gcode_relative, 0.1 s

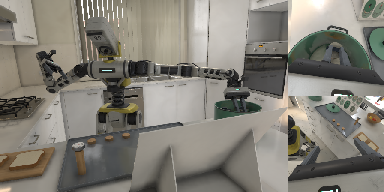R 260 -257 308, 33 76 -56, 91 -11 40, 110. L 289 780 124, 64 15 -75, 22 -98 0, 23. Base. Camera 1267 541 430, -94 -24 -23, -24 97 -4

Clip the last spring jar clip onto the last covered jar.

T2 G91 G1 X0.1 Y0.3 Z3.0 A0.0 B0.0 C0.0 S0.0
